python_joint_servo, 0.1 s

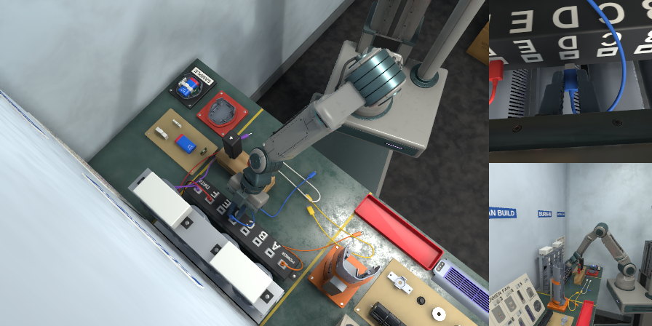R joints -1 32 -35 120 112 20 -109, 573 -245 132, 58 -22 -78, 35 94 -1, 15. Torso joints 464. Camera 804 -52 1351, -30 -17 -94, -37 93 -5
arm.servo_j([-0.023, 0.564, -0.603, 2.091, 1.959, 0.356, -1.905])
arm.gripper.move(0.015)
torso.move(0.464)

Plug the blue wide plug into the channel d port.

arm.gripper.move(0.000)
